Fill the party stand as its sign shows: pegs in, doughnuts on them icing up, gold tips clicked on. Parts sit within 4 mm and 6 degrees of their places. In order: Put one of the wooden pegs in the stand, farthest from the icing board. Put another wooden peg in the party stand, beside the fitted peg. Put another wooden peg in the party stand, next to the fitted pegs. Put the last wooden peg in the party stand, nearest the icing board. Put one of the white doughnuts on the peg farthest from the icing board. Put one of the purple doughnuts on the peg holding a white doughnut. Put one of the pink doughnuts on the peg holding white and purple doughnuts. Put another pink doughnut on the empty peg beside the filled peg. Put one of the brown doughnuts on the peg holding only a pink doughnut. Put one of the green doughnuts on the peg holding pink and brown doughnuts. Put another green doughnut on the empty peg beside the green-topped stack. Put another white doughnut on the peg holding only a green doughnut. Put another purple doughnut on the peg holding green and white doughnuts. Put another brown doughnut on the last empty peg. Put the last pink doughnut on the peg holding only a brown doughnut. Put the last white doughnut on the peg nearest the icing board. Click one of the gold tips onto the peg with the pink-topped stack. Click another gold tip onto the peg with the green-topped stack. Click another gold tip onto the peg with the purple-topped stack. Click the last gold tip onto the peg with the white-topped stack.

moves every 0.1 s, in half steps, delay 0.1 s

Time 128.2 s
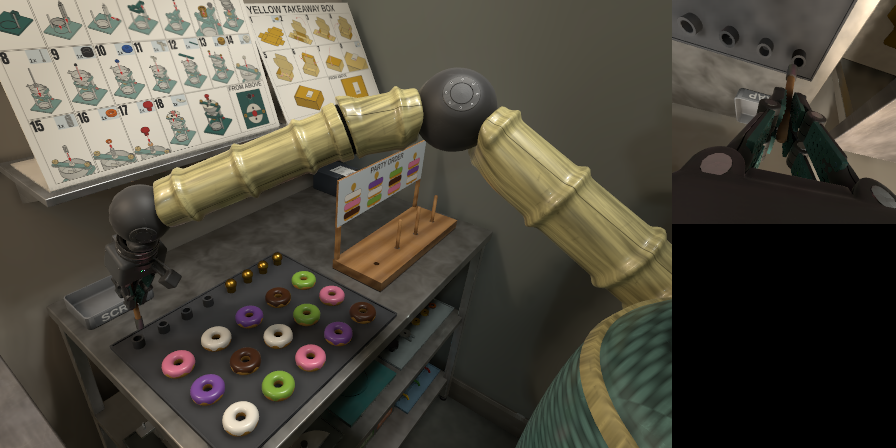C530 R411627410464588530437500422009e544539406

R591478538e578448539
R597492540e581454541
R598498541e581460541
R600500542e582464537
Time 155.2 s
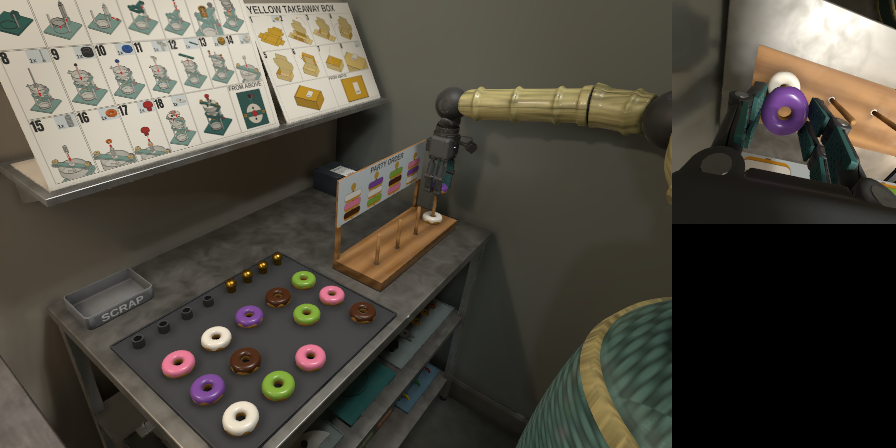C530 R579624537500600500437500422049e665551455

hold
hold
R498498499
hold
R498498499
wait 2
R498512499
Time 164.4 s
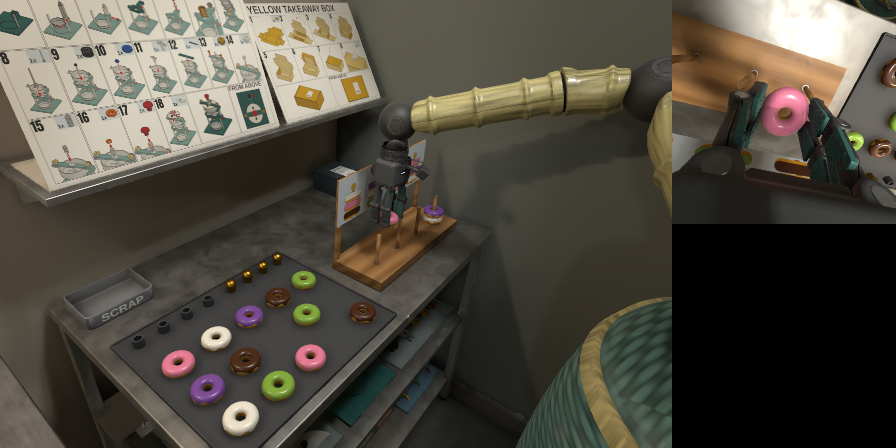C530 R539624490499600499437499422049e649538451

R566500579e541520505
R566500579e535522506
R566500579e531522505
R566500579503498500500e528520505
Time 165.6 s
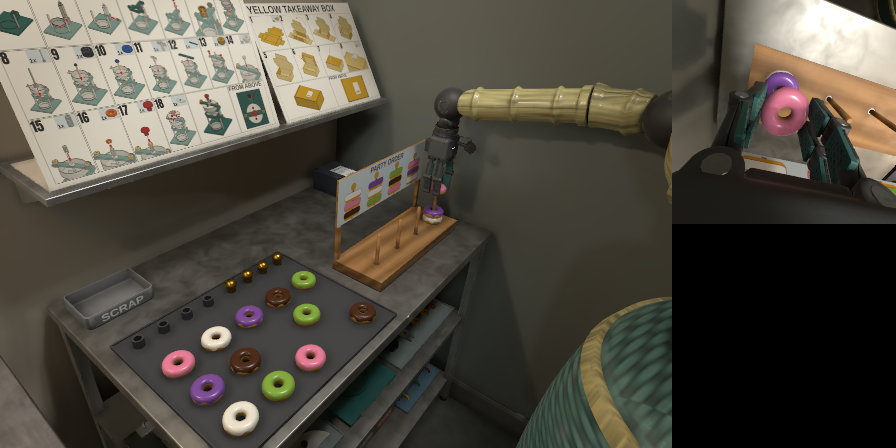C530 R578624536499600500438499422049e665551455

hold
hold
hold
hold
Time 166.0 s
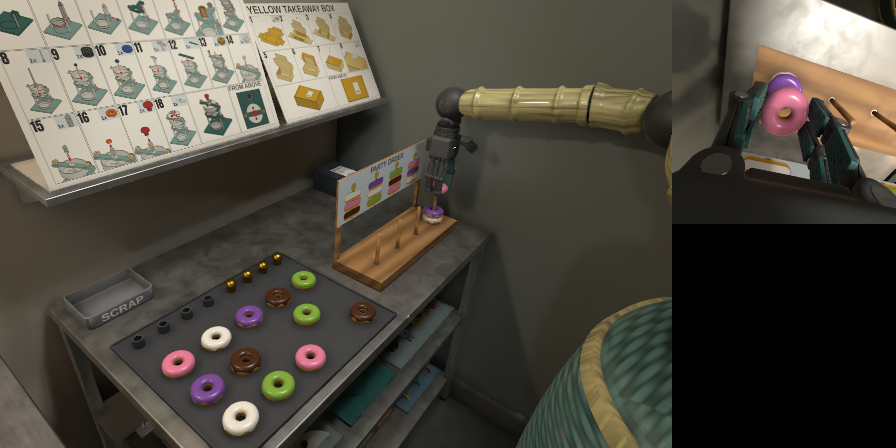C530 R579624537500600500437500422049e665551455

hold
hold
R498498499
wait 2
R498516499
R500534497
R498548499
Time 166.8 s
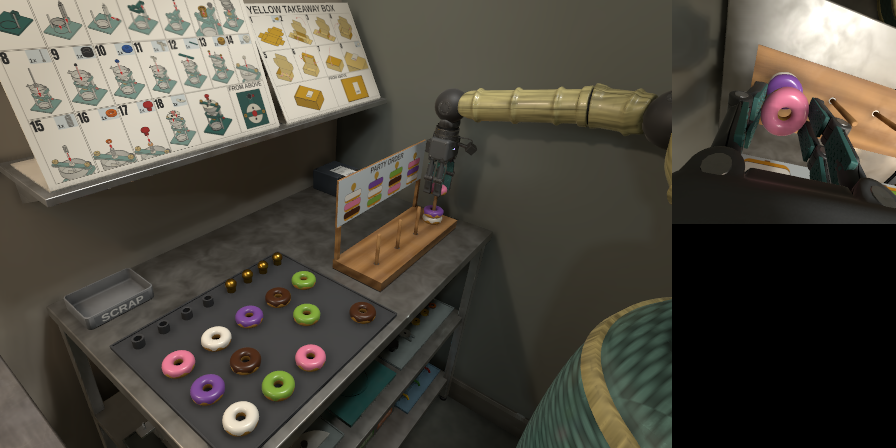C530 R578626536500600500437500422049e665551455

R498552499e500524510
R498546499
R500534497
R500516497
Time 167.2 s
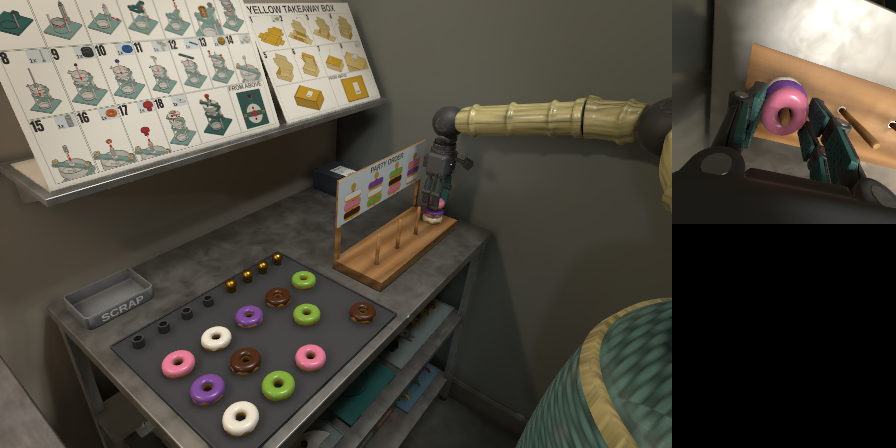C530 R578638536500600500437500422049e665556457

hold
hold
R498502499500500500525
hold
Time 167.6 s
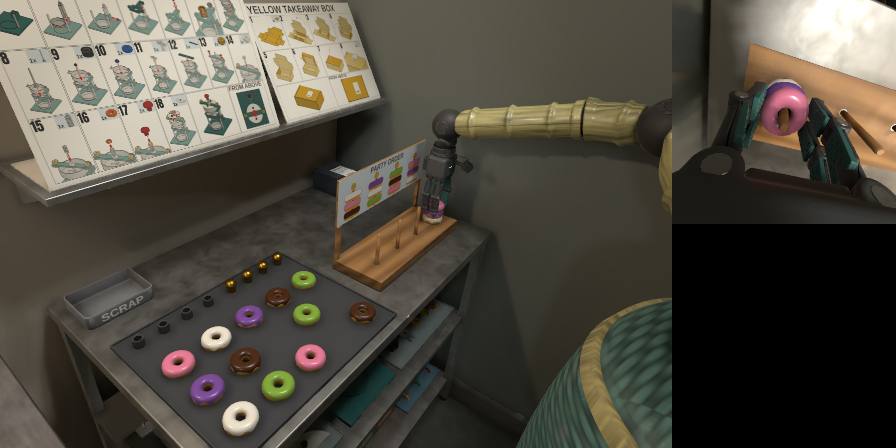C530 R578638536500600500437500422055e665556457

hold
hold
R500484500
R500462500
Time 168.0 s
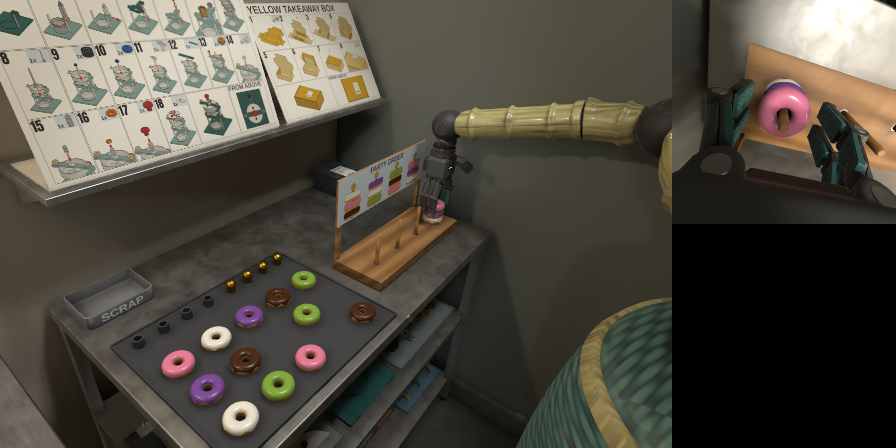C530 R578638536500600500437500422074e665556457

R494446488
R482442470e503476490
R469454448e504474488
R454472427e501472488
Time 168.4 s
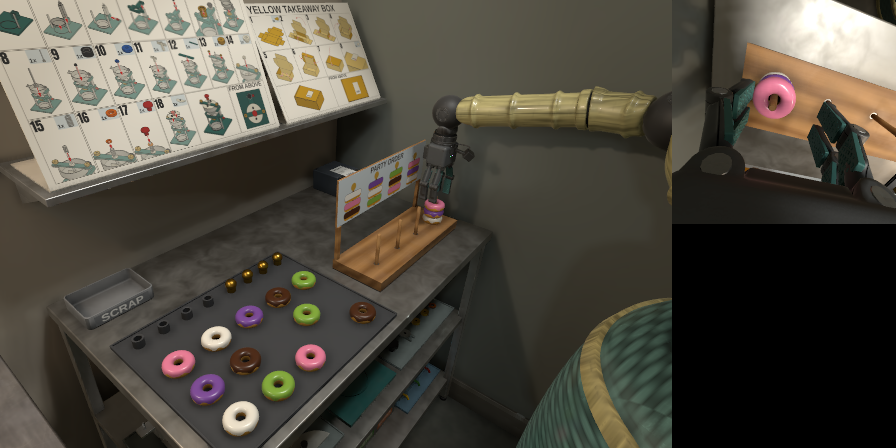C530 R575627530500600500437500422074e666550454

R444486410e495474489
R440494405e493476490
R443498405e487476491
R443498405e484476491
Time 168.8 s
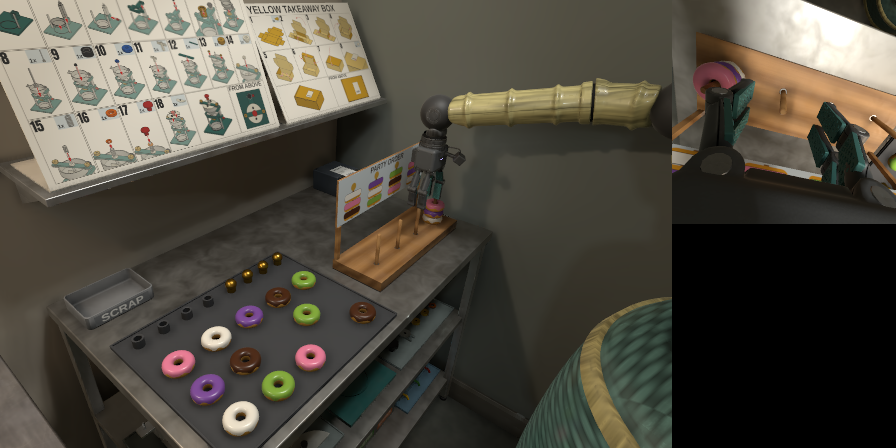C530 R564625513500600501437501422074e665546452

R440498405497500500500e479476492
R442500406e473476493
R442500406e469476492
R442498406e466476493
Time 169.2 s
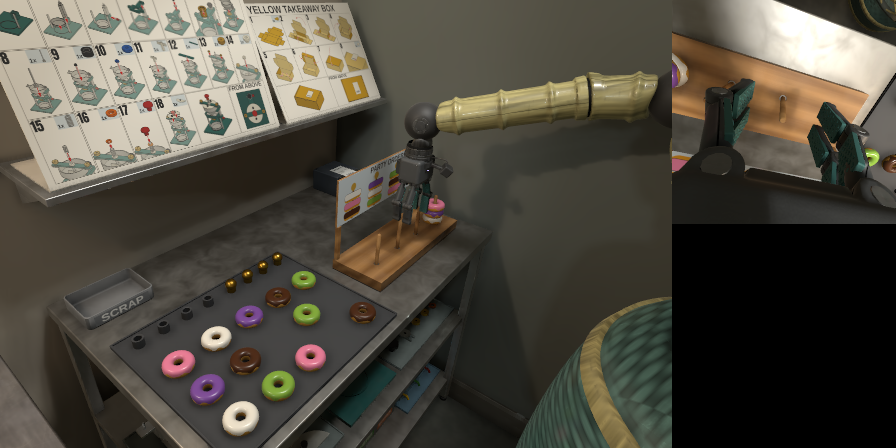C530 R551625492500600500437500422074e660540450

R442498406e461476492
R443500408e459476492
R442502406e454476492
R443502408e450476491
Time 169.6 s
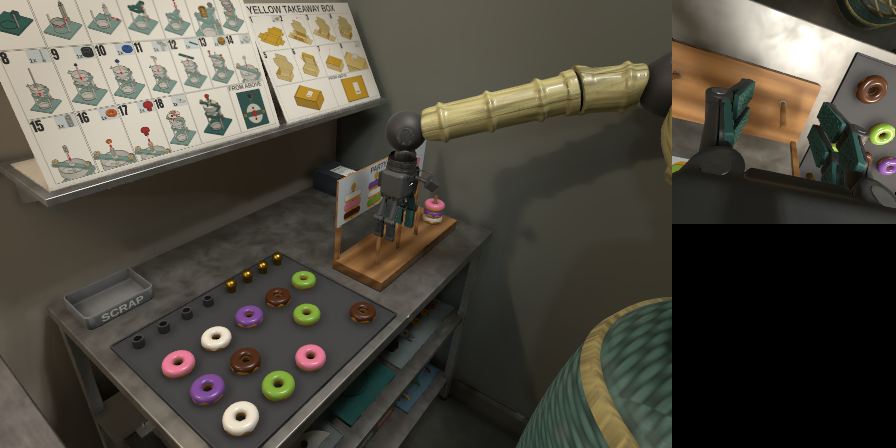C530 R536625469500600500437500422074e649533448

R442506406e445478490
R443510408e441482490
R443516408e437484489
R444520410e432486488
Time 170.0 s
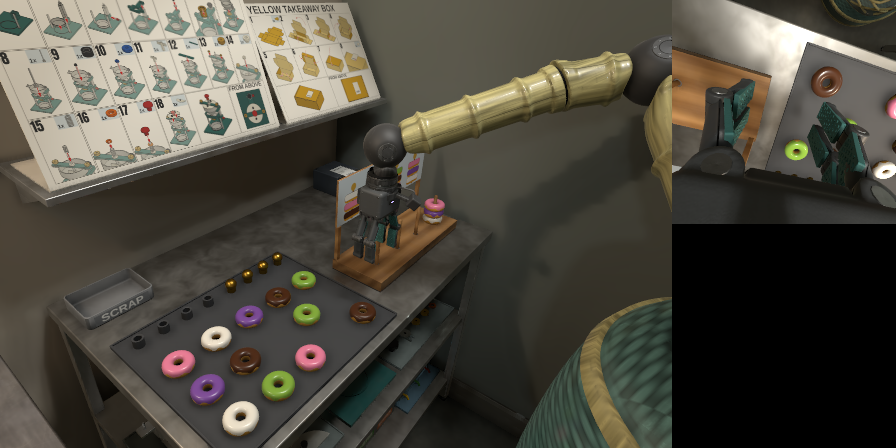C530 R525627451500600500437500422074e640529446

R444522410500502500500e428486487
R445524409e424488485
R444524410e423492484
R444526410e422494481
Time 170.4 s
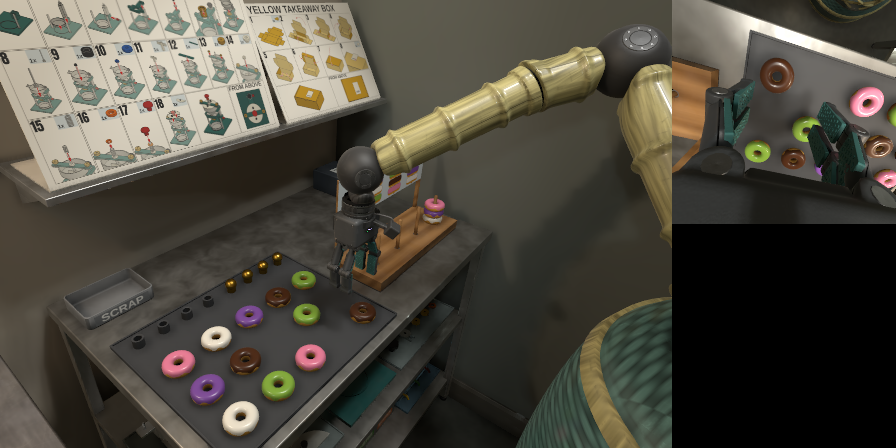C530 R511632429500600501437501423074e619525441

R444526410e420494477
R444526410e419496476
R449530414e420500474
R453538425e424504475
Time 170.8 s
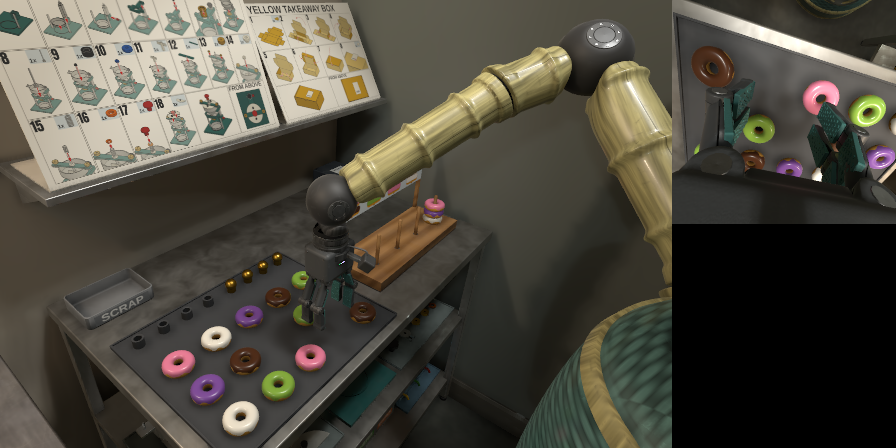C530 R500638411500600501437501423074e605524437

R466540444e438510483
R481536469
R492526487
hold
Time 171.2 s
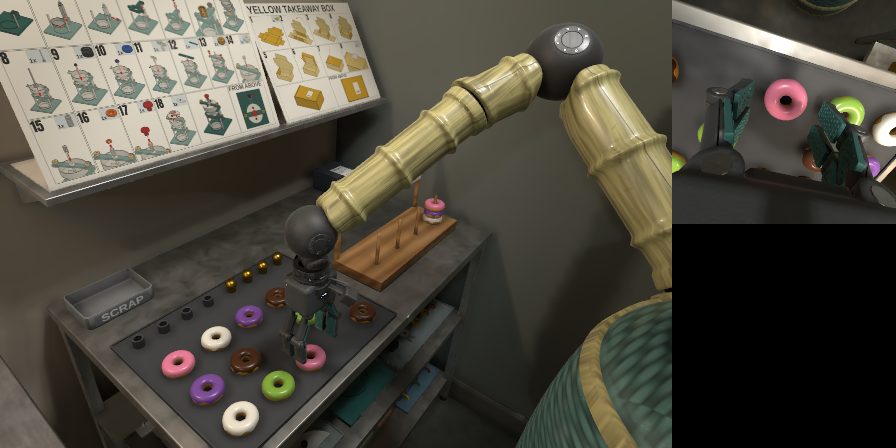C530 R493647401500600500437500423074e590525433

hold
hold
hold
hold
R502502501
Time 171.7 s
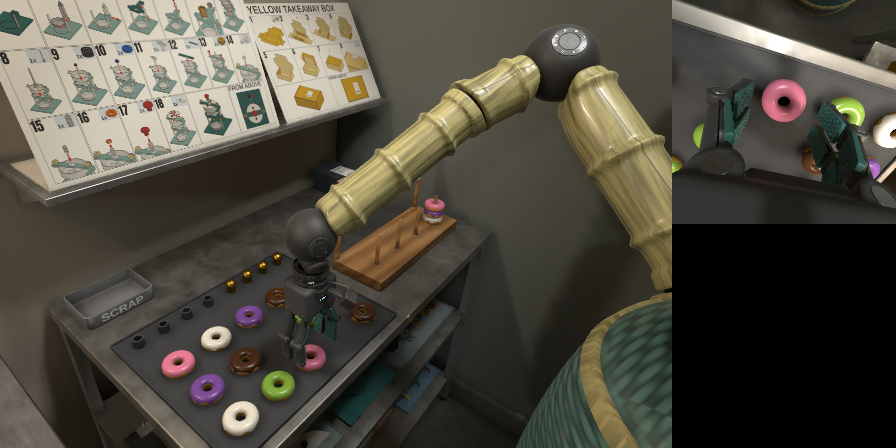C530 R493647401500600500437500422074e590526433

hold
hold
hold
R500518500
R500536500
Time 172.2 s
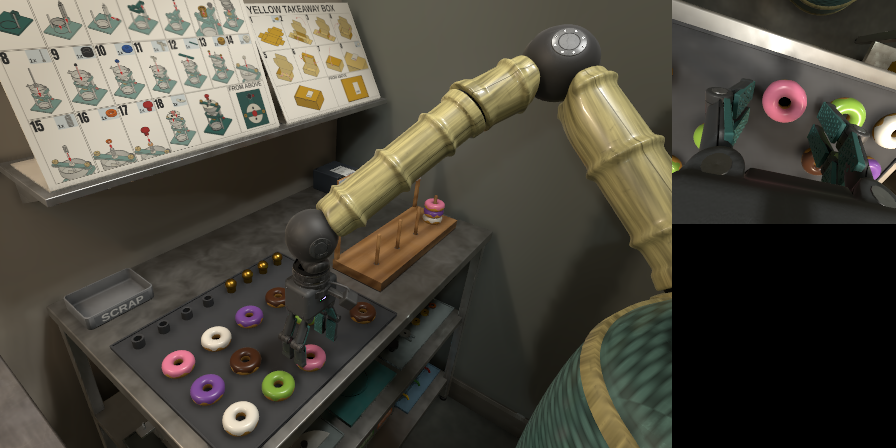C530 R493647401500600500437500422074e589526433

R500538500
R501530498e488516506
R501516498
hold
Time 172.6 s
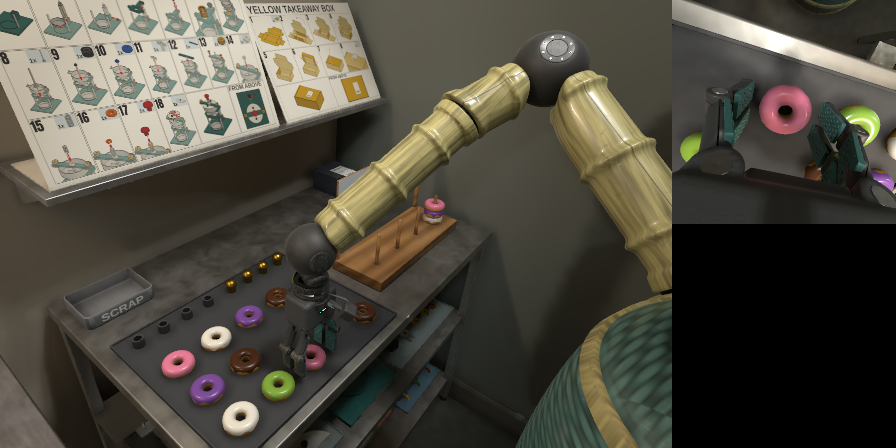C530 R493654401500600500437500422074e587529434

hold
hold
R500500500
R500500500500500500474
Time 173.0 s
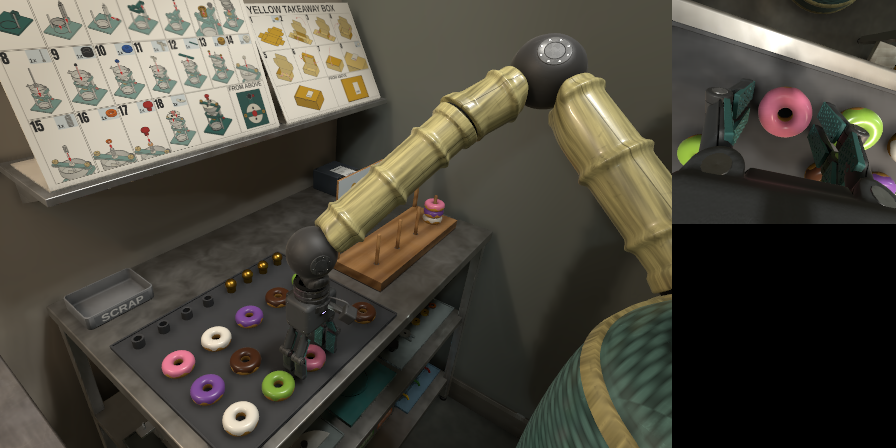C530 R493655401500600500437500422074e586529434

hold
R500500500
hold
R500498500
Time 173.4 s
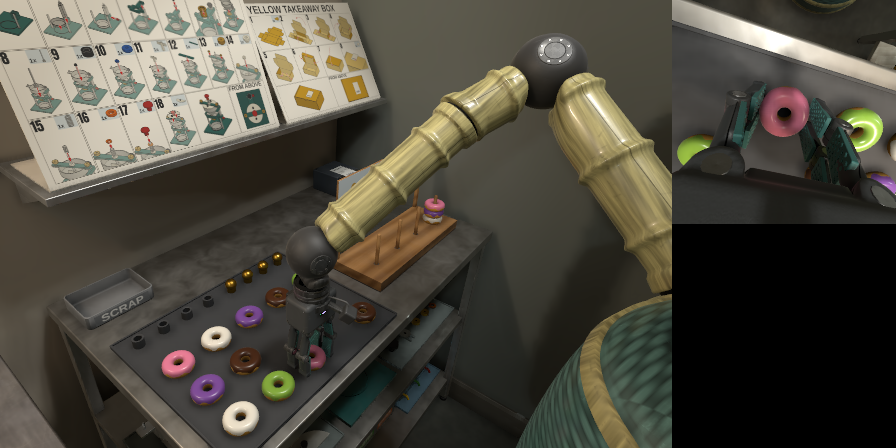C530 R493655401500600500437500422051e586529434

R500482500
R500462503
R509442514e539482504
R519432531
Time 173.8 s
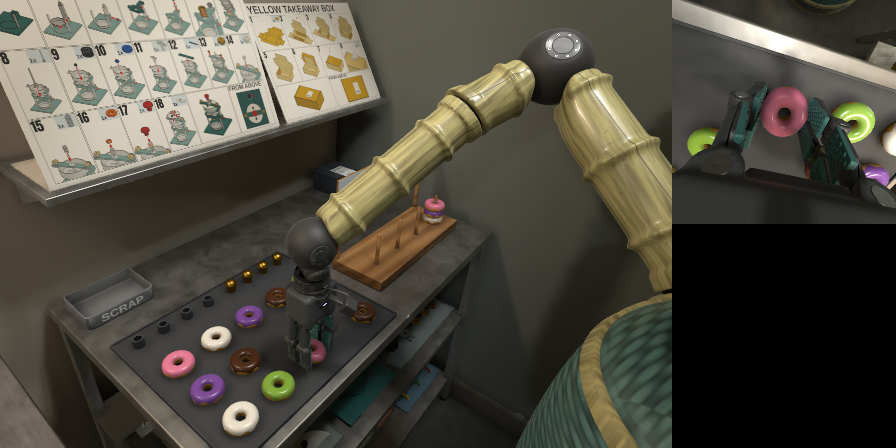C530 R494647402500600500437500422049e591526434

R534440559
R544452576e582494527
R550464585e584504531
R552472589e581506528
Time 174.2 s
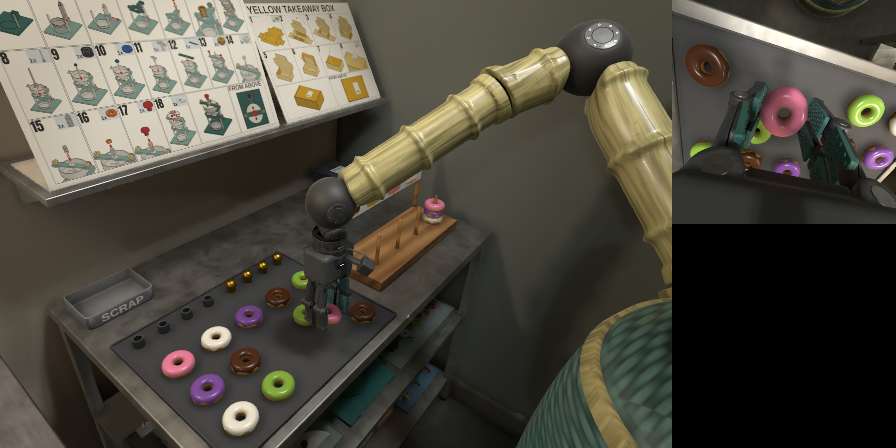C530 R502637415499600500437500422049e604524437

R552472589e579508524
R552472589e576508520
R552474589e573510515
R552474589e569510513
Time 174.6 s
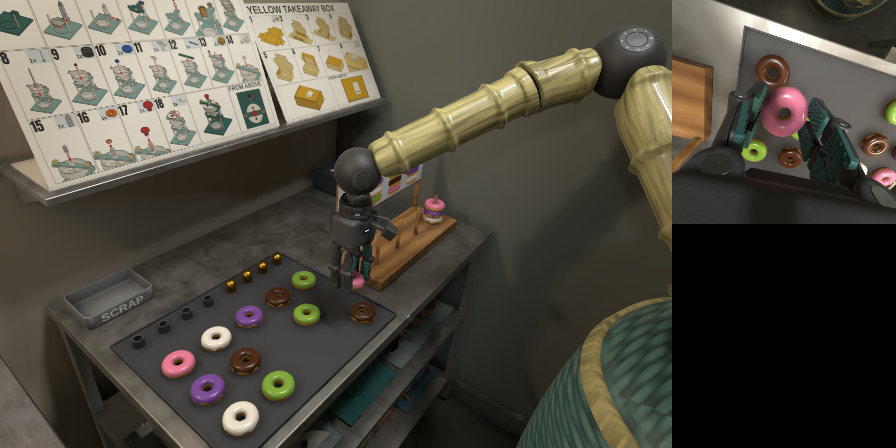C530 R515630438499600500437500422049e626526444

R552474589e567512513
R552476589e563514511
R552482592e559516510
R552486592e555518510
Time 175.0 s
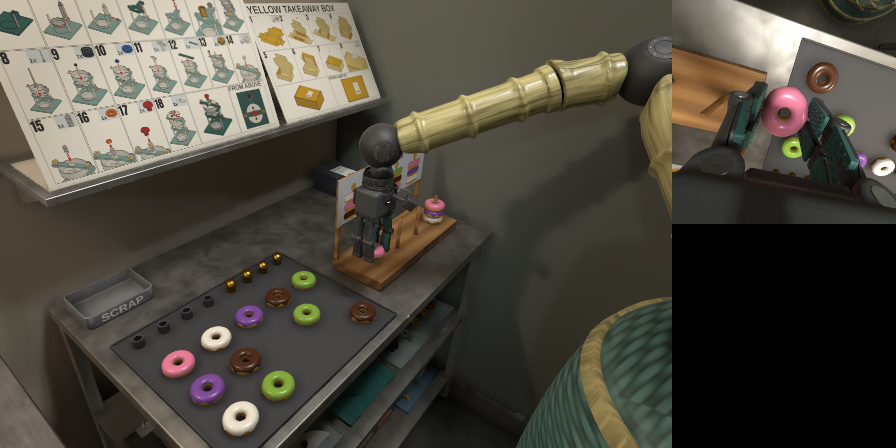C530 R527625458500600500437499423049e641530446

R552490592e550520509
R553496590e545522510
R552498592e542524510
R552500592e537524510
